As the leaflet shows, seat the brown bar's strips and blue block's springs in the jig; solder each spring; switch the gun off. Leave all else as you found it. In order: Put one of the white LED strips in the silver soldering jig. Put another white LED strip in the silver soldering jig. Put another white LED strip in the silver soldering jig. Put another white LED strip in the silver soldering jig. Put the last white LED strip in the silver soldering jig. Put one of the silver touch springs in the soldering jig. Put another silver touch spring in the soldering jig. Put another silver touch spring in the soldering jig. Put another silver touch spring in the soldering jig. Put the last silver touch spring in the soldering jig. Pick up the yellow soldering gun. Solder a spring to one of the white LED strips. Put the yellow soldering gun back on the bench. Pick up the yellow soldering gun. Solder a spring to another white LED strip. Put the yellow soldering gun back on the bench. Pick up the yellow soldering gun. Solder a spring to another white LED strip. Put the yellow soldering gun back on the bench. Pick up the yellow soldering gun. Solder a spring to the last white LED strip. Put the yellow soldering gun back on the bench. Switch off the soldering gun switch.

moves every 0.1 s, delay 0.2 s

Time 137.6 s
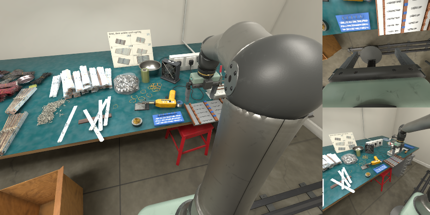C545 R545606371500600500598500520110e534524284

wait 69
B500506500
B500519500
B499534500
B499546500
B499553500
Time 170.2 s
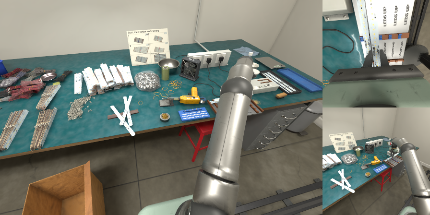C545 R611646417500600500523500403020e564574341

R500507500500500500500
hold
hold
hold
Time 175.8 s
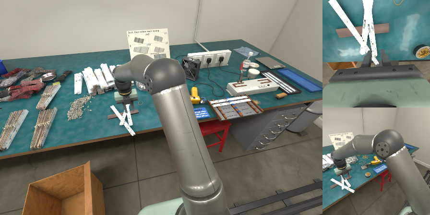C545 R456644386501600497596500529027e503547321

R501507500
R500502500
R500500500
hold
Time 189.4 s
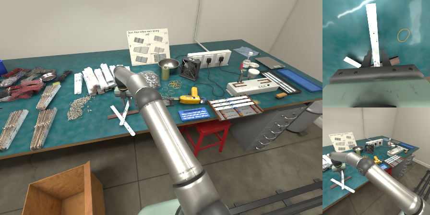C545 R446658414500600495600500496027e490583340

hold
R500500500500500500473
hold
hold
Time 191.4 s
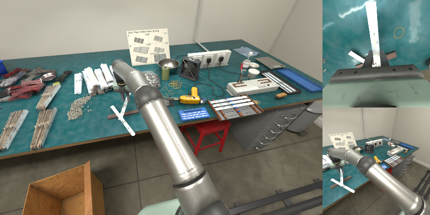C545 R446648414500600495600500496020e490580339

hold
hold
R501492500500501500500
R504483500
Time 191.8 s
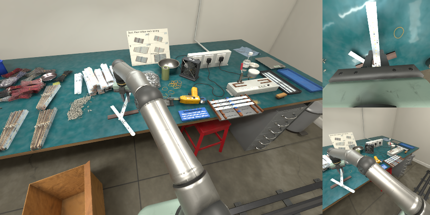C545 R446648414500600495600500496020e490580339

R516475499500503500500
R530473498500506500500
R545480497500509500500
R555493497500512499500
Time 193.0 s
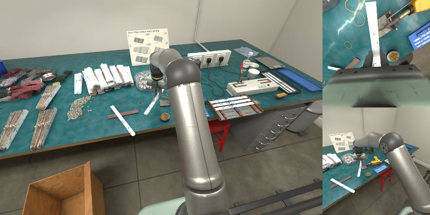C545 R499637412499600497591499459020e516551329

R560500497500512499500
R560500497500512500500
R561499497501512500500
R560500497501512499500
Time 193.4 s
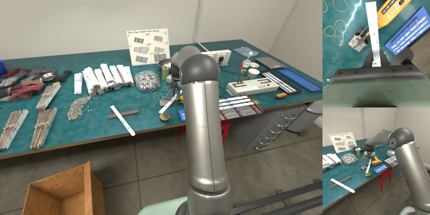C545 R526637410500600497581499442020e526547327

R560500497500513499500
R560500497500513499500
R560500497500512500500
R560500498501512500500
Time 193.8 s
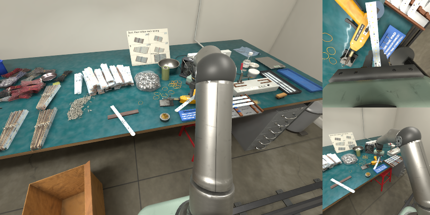C545 R554637409500600498568499427020e536547327

R561501497501512499500
R560500497500512499500
R560500497500513500500
R560500497501513500500
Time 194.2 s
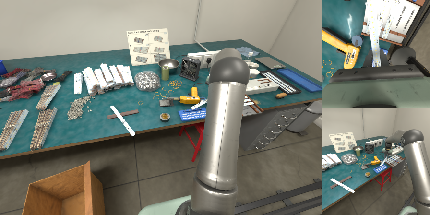C545 R581637407500600499553499415020e547550329

R561500497501512500500
R560503497501512500500
R555513497501511499500
R547522498500510499500
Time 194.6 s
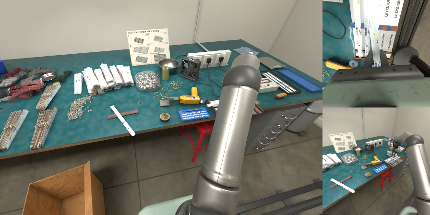C545 R608637406499600499536500407020e560559332

R531529499500507500500
R514530499
R504523500
R501516500
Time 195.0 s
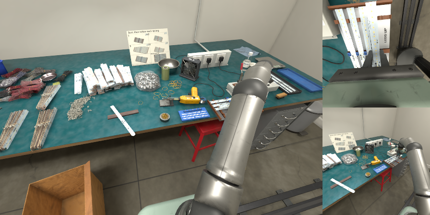C545 R628646405499600499522500402020e572571335

R500507500
hold
hold
R500500500
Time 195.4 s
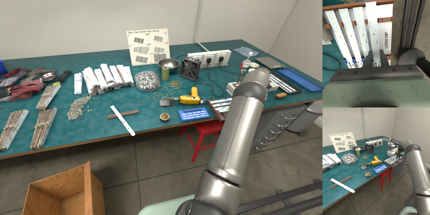C545 R629653405500600500521500402020e574574337

hold
hold
hold
hold
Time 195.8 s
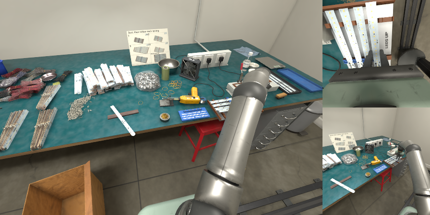C545 R629653405500600500521500402020e574574337

hold
hold
R500504500
R500508500
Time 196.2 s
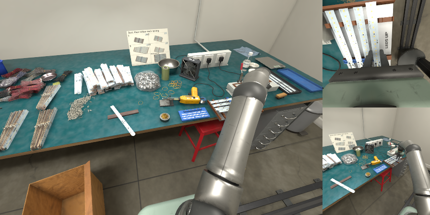C545 R629653405499600500521500402020e574574337

R500509500
R500506500
R500503500
R499503501500501500510
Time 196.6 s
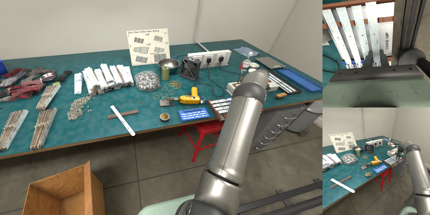C545 R629656405499600500521500402020e574575337

R499502501500501500504
hold
hold
hold
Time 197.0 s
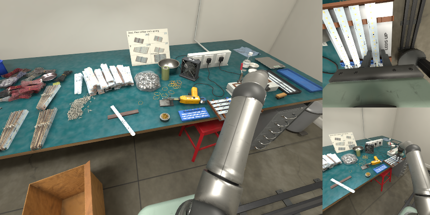C545 R629656404500600500521500402027e574575337

hold
hold
hold
R500494501
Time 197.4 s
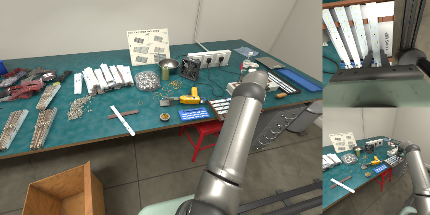C545 R629656405500600500521500402023e574575337

R500486501
R499476500
R497470499500499500500
R484464498500494500500
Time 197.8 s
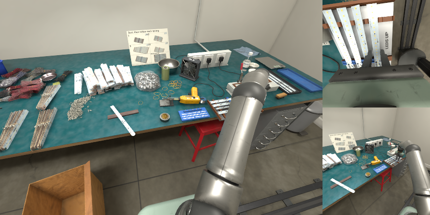C545 R629654405500600500521500402024e573574337

R468465496500490500500
R453477494500485500500
R445492492500482501500
R441498492500481501500
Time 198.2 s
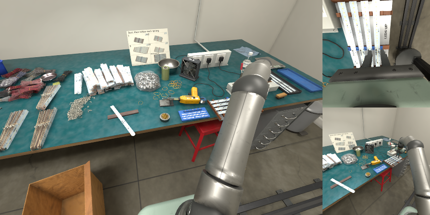C545 R621639404500600500529500404024e568564333

R441499491500481500500
R440500492500481500500
R440500492500481500500
R440500492501481501500
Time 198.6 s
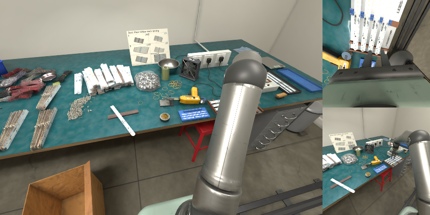C545 R596637400500600501555501417024e554549326

R441500491501481501500
R441500491500481500500
R440499492500481500500
R440499492500481500500e486491488
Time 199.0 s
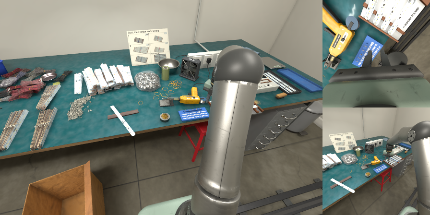C545 R569637397499600502577502437024e543540318

R441500492500481500503
R441501492500481501500
R441500492501481501500
R441500492501481500500
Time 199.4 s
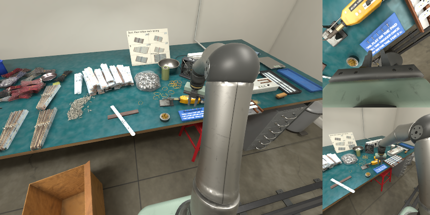C545 R542637393499600502593502462027e535536312

R441500491500481500500
R440500492500481500500
R441500492501481500500
R440500492501481500500
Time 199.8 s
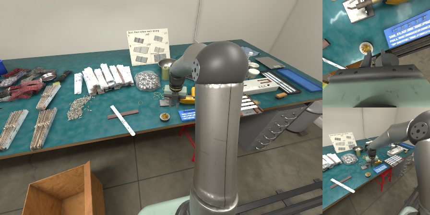C545 R515637389498600502600502491027e528534310

R440499492501481500500
R441500492501481500500
R441500491501481500500
R441501492501481500500
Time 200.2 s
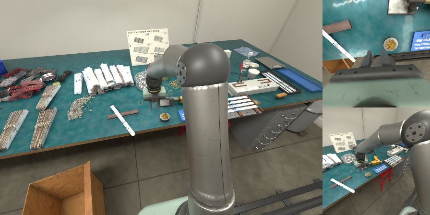C545 R489637386498600503598502521027e520535310

R441502492501482500500
R445511493501483500500
R453521493501485500500
R469528496500490500500
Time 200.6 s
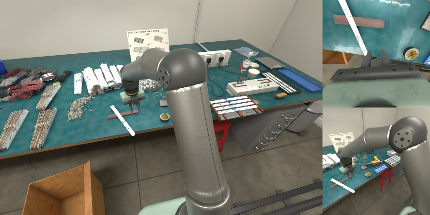C545 R462637382497600504587501549027e511539313

R486529498500495500500
R496524499
R499516499
R500507500
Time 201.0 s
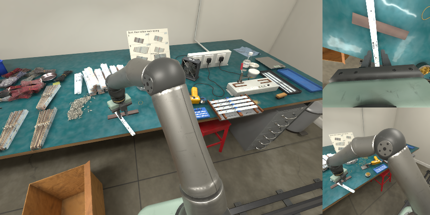C545 R448648380497600504578500562027e502546319

hold
R500500500
hold
hold
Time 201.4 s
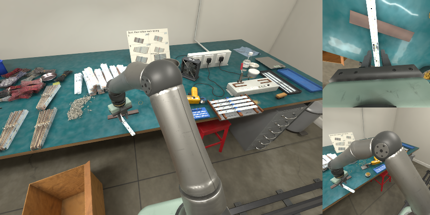C545 R447652380497600504578500562027e501548320

hold
hold
hold
hold
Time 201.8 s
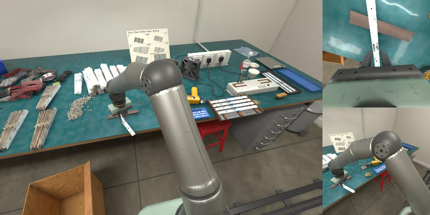C545 R447653380497600504578500562027e501548320

hold
R500505500
R500510500
R499514500
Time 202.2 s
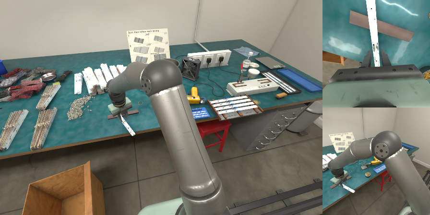C545 R447653380497600504578500562027e501548320

R499515499
R500512500
R500507500
R500503500
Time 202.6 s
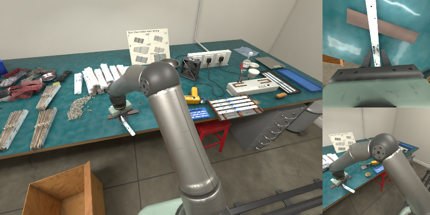C545 R447658380497600504578500562027e500550322

hold
R500500500501500501473
hold
R500500500500500500500
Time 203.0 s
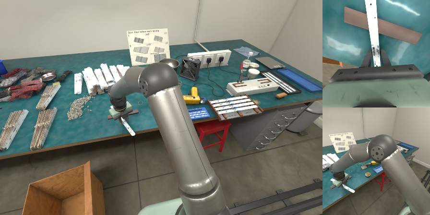C545 R447660380497600504578500562027e500551323

hold
hold
hold
R500494500
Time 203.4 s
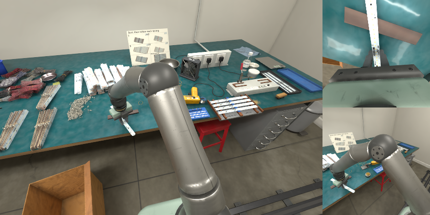C545 R447660380496600504578500562020e500550322

R500487500
R500478500
R500471500
R501464500
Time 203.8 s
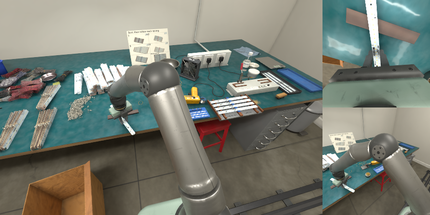C545 R447657380496600504578500562020e500549321

R500462500
R500469500
R500480500
R499490500
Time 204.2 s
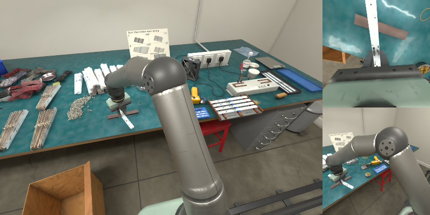C545 R447642380496600505578500562020e503544317

hold
R500501500
hold
hold
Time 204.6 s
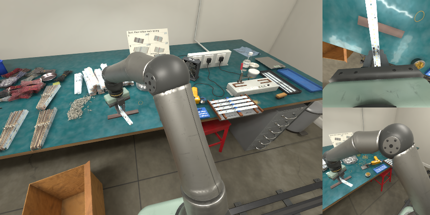C545 R447637380496600504578500562020e504542315

R500500500
hold
hold
hold
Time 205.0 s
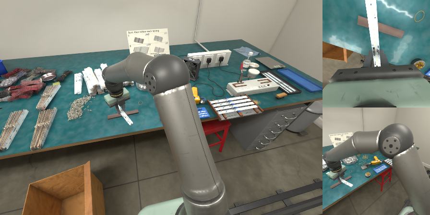C545 R447637380496600504578500562020e504543315

hold
B500499500
B500496500
B500489500
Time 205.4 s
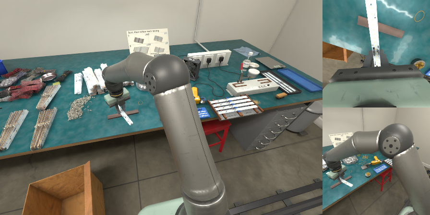C545 R447637380496600504578500562020e504543315

B500479500
B501470500
B501462500
B501455500
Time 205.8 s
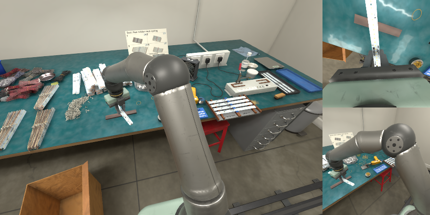C545 R447637380497600504578500562020e505543315

B501448500
B501443500
B502439500
B501436500
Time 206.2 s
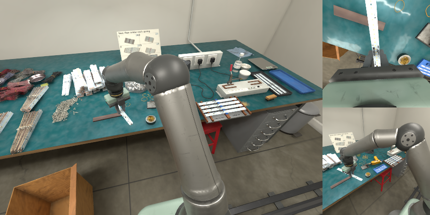C545 R447637380497600504578500562020e505543315

B501434500
B502433500
B502433500
B501435500
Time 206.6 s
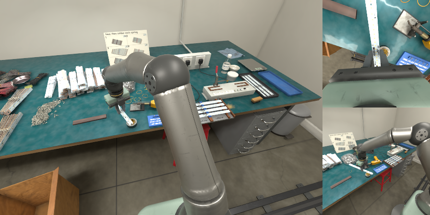C545 R447637380496600504578500562020e504543315

B501440500
B501444500
B501449500
B501456500
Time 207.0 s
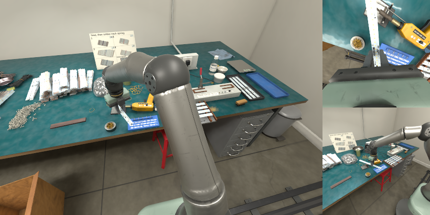C545 R447637380496600504578500562020e504543315

B501464500
B501472500
B500480500
B500489500
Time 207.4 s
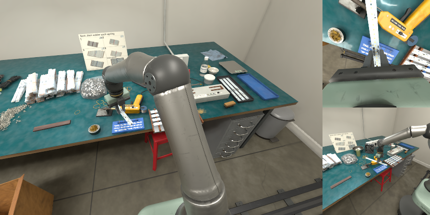C545 R447637380496600504578500562020e504543315

hold
hold
B500500500
R501500500500501500500
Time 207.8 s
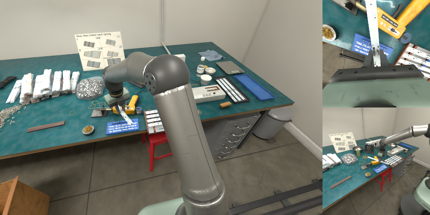C545 R447637380496600504578500562020e504543315

R506500499500505500500
R511500498499510500500
R519500497499517501500
R526500497499523501500
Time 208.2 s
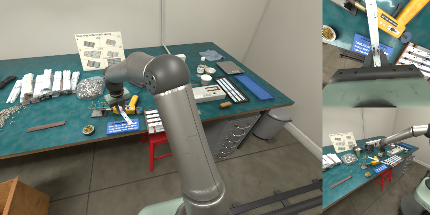C545 R448637380497600504580500560020e505542314

R529499496499526500500
R530500496498527500500
R531500495498527500500
R531499496499528500500
